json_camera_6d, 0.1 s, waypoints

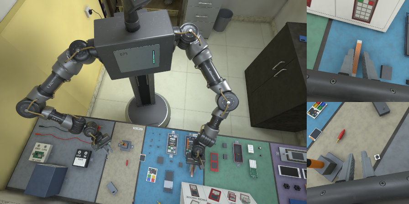R -288 328 993, 40 80 44, -82 53 -20, 16. L 254 442 987, -7 88 48, -99 -12 8, 19. Base. Camera 1113, -3 -40 -91
{"right": {"position": [-0.288, 0.328, 0.993], "rotation": [0.398, 0.284, -0.872, -0.824, 0.529, -0.204], "gripper": 0.016}, "left": {"position": [0.254, 0.442, 0.987], "rotation": [-0.127, 0.465, -0.876, -0.990, -0.118, 0.081], "gripper": 0.019}, "base": [0.000, 0.000, 0.000]}

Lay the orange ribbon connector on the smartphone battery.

{"right": {"position": [-0.288, 0.327, 0.993], "rotation": [0.398, 0.284, -0.872, -0.824, 0.529, -0.204], "gripper": 0.016}, "left": {"position": [0.255, 0.444, 0.989], "rotation": [-0.129, 0.465, -0.876, -0.989, -0.127, 0.078], "gripper": 0.019}, "base": [0.000, 0.000, -0.001]}
